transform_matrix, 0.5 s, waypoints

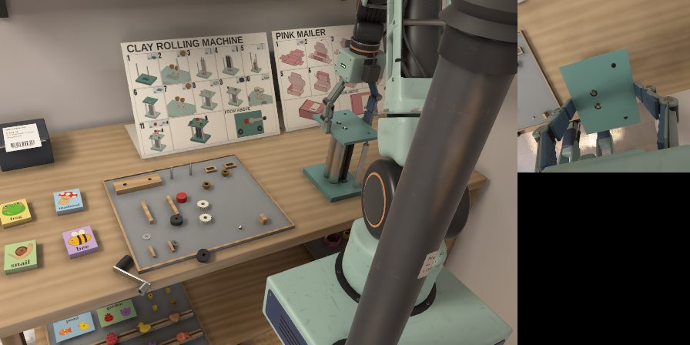R 462 -259 178, -1 0 -100, -4 -100 0, 110. Base. Camera -280 430 698, 70 -43 -57, -47 -88 9
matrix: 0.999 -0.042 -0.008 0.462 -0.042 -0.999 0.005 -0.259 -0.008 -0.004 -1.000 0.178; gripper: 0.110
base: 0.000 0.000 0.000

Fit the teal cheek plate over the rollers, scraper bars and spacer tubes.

matrix: 0.999 -0.042 -0.008 0.461 -0.042 -0.999 0.004 -0.259 -0.008 -0.004 -1.000 0.168; gripper: 0.100
